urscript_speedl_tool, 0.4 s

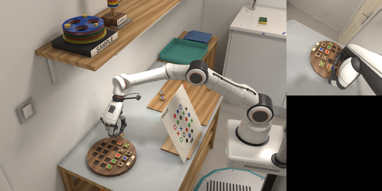R -155 1127 1147, 14 99 0, -56 8 -82, 9, tips 24 42 155, 26 83 158, 9 62 98, -14 58 86, -30 57 79. Base. Camera 1971, -1 60 80, 100 2 0

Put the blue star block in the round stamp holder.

speedl(in_tool([0.017, 0.140, 0.039, 0.03, 0.00, -0.17]), a=5)
rq_move(255)
set_thumb([0.000, 0.000, 0.000])
set_index([0.000, 0.000, 0.000])
set_middle([0.000, 0.000, 0.000])
set_ring([0.000, 0.000, 0.000])
set_little([0.000, 0.000, 0.000])
set_base([0.000, 0.000, 0.000])
